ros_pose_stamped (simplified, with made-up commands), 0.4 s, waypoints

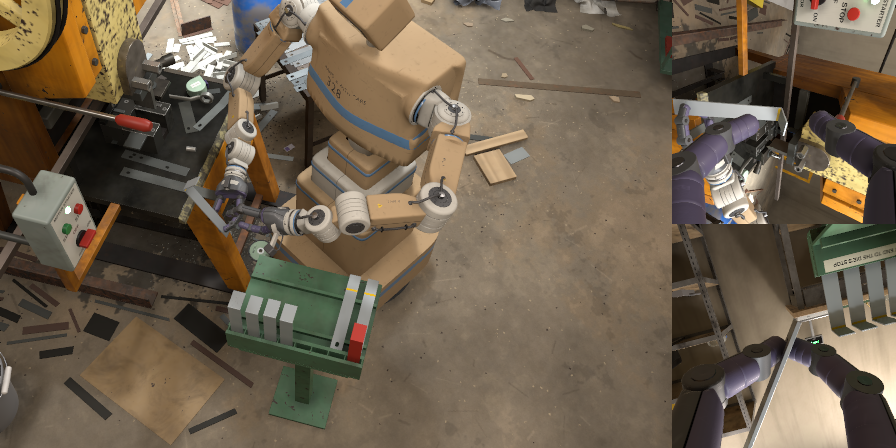R 555 -10 103, 77 61 -19, -55 79 27, 0, tips 0 -6 146, 0 8 146. L 597 125 327, 38 -82 -43, 34 -30 89, 36, tips 0 26 146, 0 -26 147. Base. Camera 1111 885 1655, -42 -37 -83, -71 70 5
right_pose: {position: {x: 0.5549, y: -0.0103, z: 0.1030}, orientation: {x: -0.147, y: 0.757, z: 0.291, w: 0.566}}
right_gripper: {position: 0.0000}
right_thumb: {thumb_x: 0.0000, thumb_y: -0.0056, thumb_z: 0.1457}
right_index: {index_x: 0.0000, index_y: 0.0076, index_z: 0.1459}
left_pose: {position: {x: 0.5968, y: 0.1250, z: 0.3270}, orientation: {x: 0.804, y: 0.258, z: 0.069, w: 0.531}}
left_gripper: {position: 0.0355}
left_thumb: {thumb_x: 0.0000, thumb_y: 0.0262, thumb_z: 0.1462}
left_index: {index_x: 0.0000, index_y: -0.0259, index_z: 0.1466}
base: {forward: 0.0000, left: 0.0000, turn_left: 0.000}

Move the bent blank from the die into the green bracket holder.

right_pose: {position: {x: 0.5752, y: 0.0725, z: 0.1271}, orientation: {x: -0.290, y: 0.723, z: 0.327, w: 0.535}}
right_thumb: {thumb_x: 0.0000, thumb_y: 0.0230, thumb_z: 0.1264}
right_index: {index_x: 0.0000, index_y: -0.0310, index_z: 0.1175}
left_pose: {position: {x: 0.5975, y: 0.1252, z: 0.3271}, orientation: {x: 0.804, y: 0.258, z: 0.069, w: 0.531}}
left_gripper: {position: 0.0358}
left_thumb: {thumb_x: 0.0000, thumb_y: 0.0264, thumb_z: 0.1463}
left_index: {index_x: 0.0000, index_y: -0.0263, index_z: 0.1467}
